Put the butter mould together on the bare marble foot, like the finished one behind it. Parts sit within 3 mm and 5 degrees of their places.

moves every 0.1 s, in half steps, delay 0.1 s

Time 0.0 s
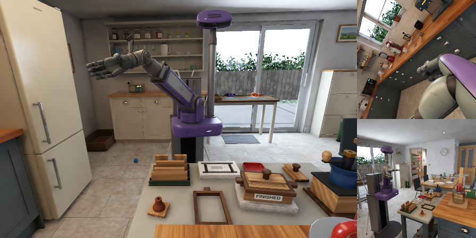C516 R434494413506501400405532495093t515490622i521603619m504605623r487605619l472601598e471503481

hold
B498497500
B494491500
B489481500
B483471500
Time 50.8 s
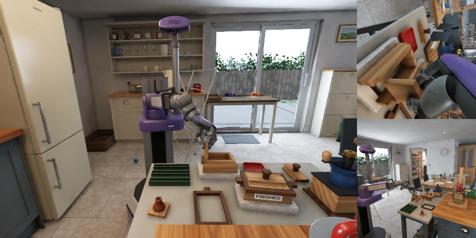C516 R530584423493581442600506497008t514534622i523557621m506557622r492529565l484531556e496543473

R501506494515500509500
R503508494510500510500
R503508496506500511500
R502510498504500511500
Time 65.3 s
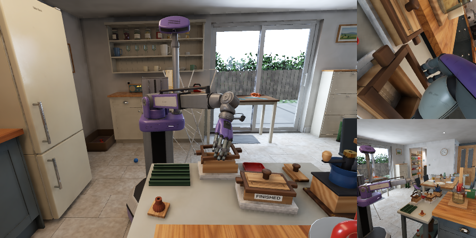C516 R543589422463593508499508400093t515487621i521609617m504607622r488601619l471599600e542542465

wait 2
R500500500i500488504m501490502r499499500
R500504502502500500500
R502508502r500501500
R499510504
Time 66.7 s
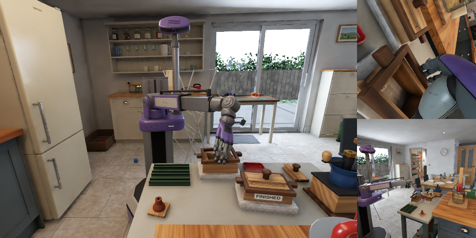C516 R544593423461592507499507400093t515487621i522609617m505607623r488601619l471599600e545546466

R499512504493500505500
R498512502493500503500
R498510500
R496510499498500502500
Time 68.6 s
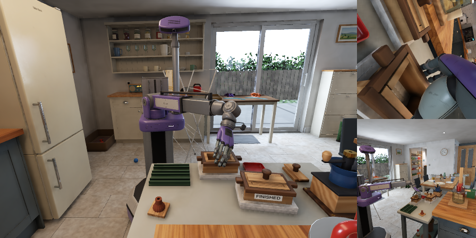C516 R544597423457590502498502400093t515485620i521611616m505609622r488603619l471600599e546551468

Rt505493495i500507494m500507495r500510496l501506496
Rt500491495i500509492m500509493r500515491l500510492
Rt498493497i500504495m499508493r500512492l500509493
Rt498495499i500501499m499505496r500506496l500506495
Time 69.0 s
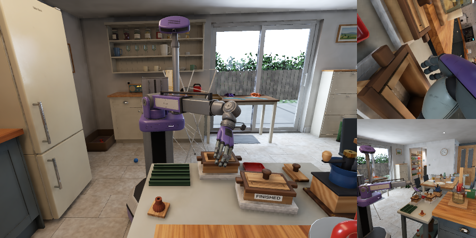C516 R544597423457590502498502400093t515477615i521619609m505617616r487615614l472609593e546551468

Rr500504497l499505495
hold
R498496502
hold
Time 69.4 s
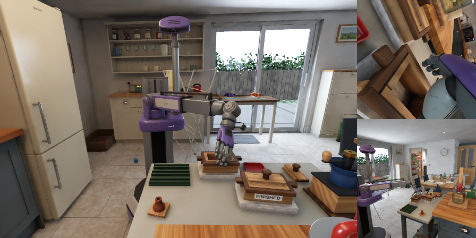C516 R544597423457590502498502400093t515474615i521619609m504620613r487621610l471615588e546551468

R498494502
R498488502
R498466502
R498444500
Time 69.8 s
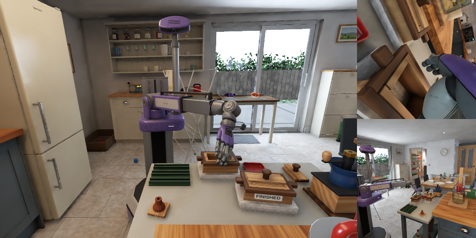C516 R544596423457590502498502400093t516473615i521619609m504620613r487621609l471616587e546549468

R498432500
R498440500
R498462502
hold
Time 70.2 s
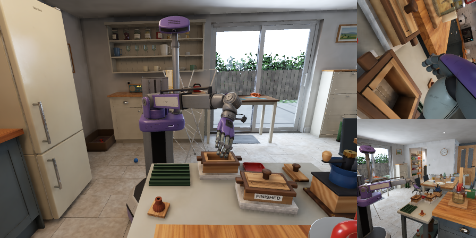C516 R544585423458591502498502400093t515473615i521619609m504620613r487621609l471616587e546540468

hold
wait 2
Rt500503501i499497502m500490503r500497502
Rt500508504i496492506m500462505r499476508l500492507
Rt501512506i495487508m501433491r501436500l503459517
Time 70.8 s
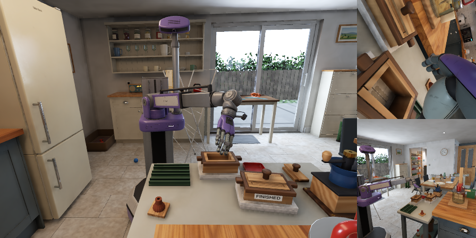C516 R544584423457590502498502400093t515475615i521618610m504615615r487619611l471615587e546540468

Rt497514506i496487507m502435478r503423478l508430503
Rt498510504m502455471r504441465l510430478
Rt500506502r503472472l508457469
Rl505484477
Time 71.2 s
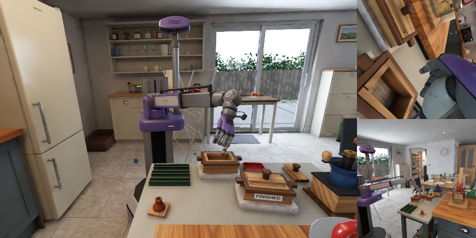C516 R544584423457590502498502400071t514488622i516605618m505545598r489541596l477549595e546540468

Rm500497495r500498496l502498495
R504498501500498500500t500502500i499498501r500498493l501499496
R518500501500490500500t500505500i500495502
R536502500498482502500t500508499i500492502
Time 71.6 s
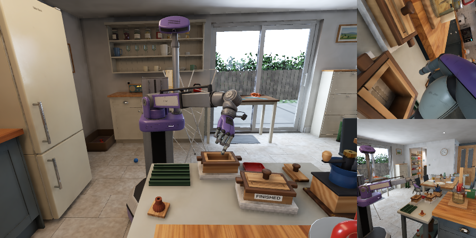C516 R545584422457590502499502400063t515492622i515602619m506537587r491533581l482533572e547540468

R559506500495472503500t500510499i500491502
R577508500495464505500t500510500i500491502
R586510499495460505500t500510500
R590510498495458505500t500511500i500495501
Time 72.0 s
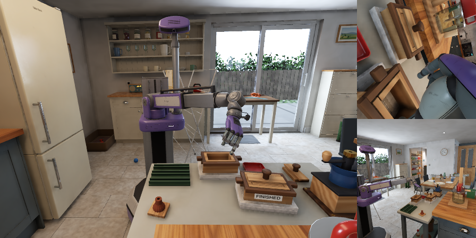C516 R557585422455589492518500402046t515503622i516592622m506537587r491532579l482532570e554542471

R588510497495460505500t500509500i500494501
R590510498495458505500t500507500i500491501
R587510499493458505500t500505500i499490501
R587510499493458503500t500504500i499492500
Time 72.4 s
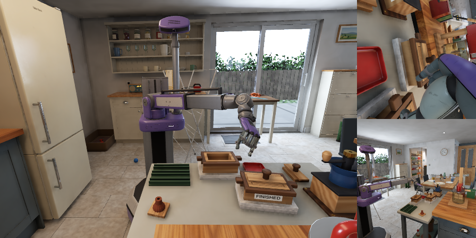C516 R574588421456587477543498410031t515514622i516583623m506536587r491532579l482532570e563545473

R587510499495458503500t500504500
R588510497495458505500t500504500i500499500
R588510497495458505500t500499500i500498500
R586510497493458505500t500499500
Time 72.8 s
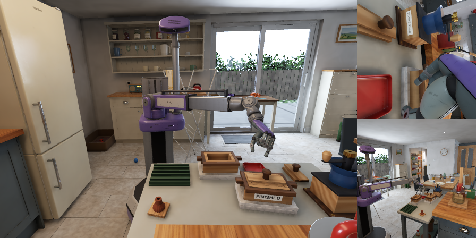C516 R591590420460584463566498425023t515519622i515577623m506536587r491532579l482532570e572548474

R586510497495458503500t500501500
R586510497495458503500i500495500r500499499
R586510497495458503500t500500499i500499500
R586510497495458505500t500501500
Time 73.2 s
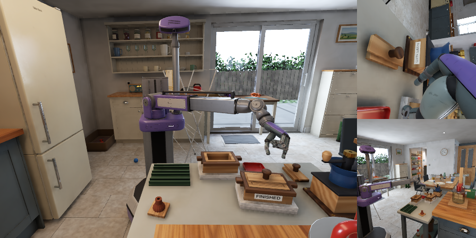C516 R608592418469581451583498445021t515519622i515574623m506536587r491532579l482532570e580551472

R584510497495458505500
R574512497495464503500
R549524499496474501500
R522530500
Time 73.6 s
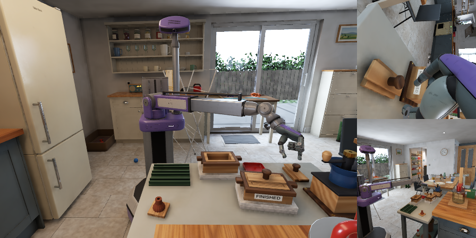C516 R624595417480579442595500467021t515520622i515574623m506537587r491531579l482532570e587554469

R506522501
R500506500500498498500
hold
hold
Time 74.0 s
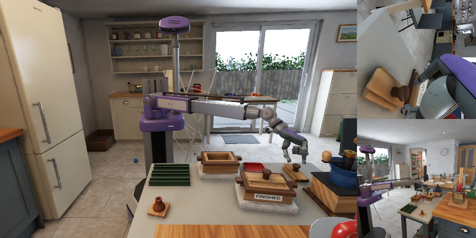C516 R626598417482578440596500471021t515520622i515574623m506537587r491531579l482532570e587557468

R498512498t500501500i500499500
R499528496500502500500t500504500i500495500
R497540495t500505500i500495500
R496538499t500505500i500494500
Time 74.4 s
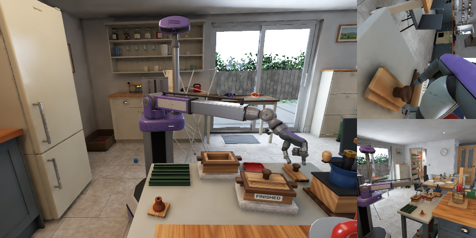C516 R626602417482578441596500471018t515522622i515572623m506537587r491531579l482532570e587561468

R498528502t500505500i500494500
R498516502t499504500i500494499
Rt499505500i500495499
Rt500505500
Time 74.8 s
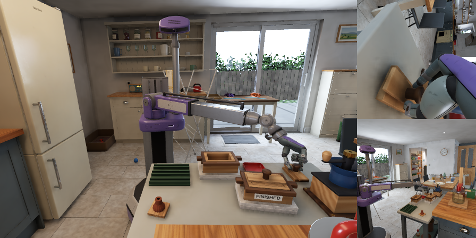C516 R625607417482578441595500470009t515527622i515565622m506537587r491531579l482532570e587565468

Rt500505500i500501500
Rt500505500
Rt500504498
Rt501508496i501495499m501498496r501499496l501499497
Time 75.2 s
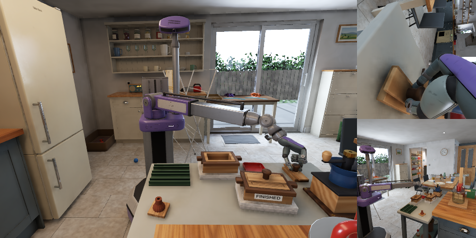C516 R625607416482578441595500470004t515532622i515565622m506537587r491531579l482532570e587565467

Rt502511495i502489498l502499496
Rm500498496r500499496
Rm500498496r500499496l502500496
Rt501510497i501489498m500498496r500499496l501499496
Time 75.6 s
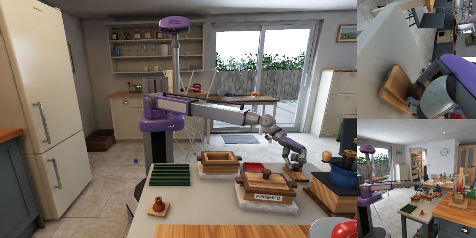C516 R625607417482578441596500470001t515533621i516564622m506534582r492530574l483531566e587565468

Rt501511497m500499496r500499496l501499496
Rm500499496r500499496l501499496
Rt501512496m500499496r500499496l501500496
Ri501491498m500499496r500499496
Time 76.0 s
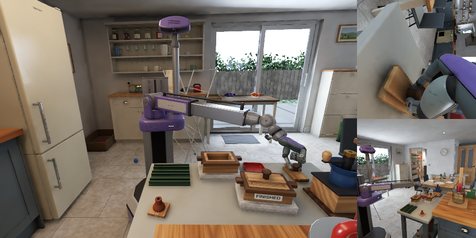C516 R625607417482578441595500470000t515532622i516563622m507533577r492529570l484530561e587565468

Rm500499496r500499496l500500498
R498486500m500500496r500500496
R498466500
R494438501500496500500m500500497r500500497l500501499
R481410505500492500500
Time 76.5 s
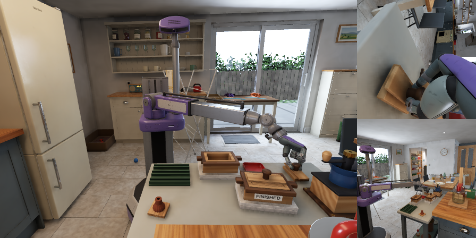C516 R625604416482578441596500470000t515532622i516563622m507532572r492528566l483530558e587560467

R462408505498482498500
R440428507498472498500r500501497
R426458507498462498500
R418474506498458498500
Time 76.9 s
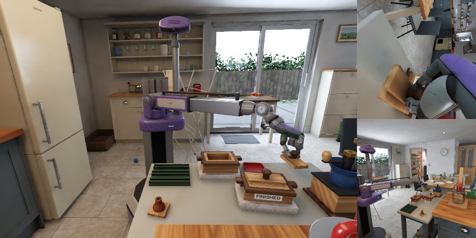C516 R618590417490578438599499483000t515532622i516563622m507532570r492529564l483531556e573549466

R418486506499458496500
R415488507499458496500
R417488508499458496500
R418488506498458498500
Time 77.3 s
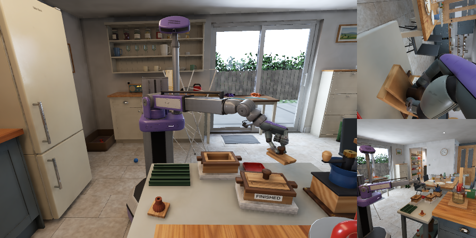C516 R606587418507577437600497507000t515532622i516563622m507532570r492529564l483531556e557548463

R418488506499458496500
R418488506499458496500
R416488505501458496500
R418488504500460498500
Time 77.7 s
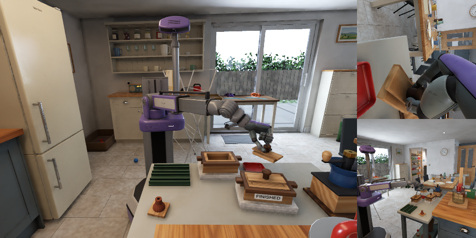C516 R589585420528576441593495537000t515532622i516563622m507532570r492529564l483531556e534547456

R418488504498460498500
R418488504498458498500
R416490503498458498500
R418490504500458498500
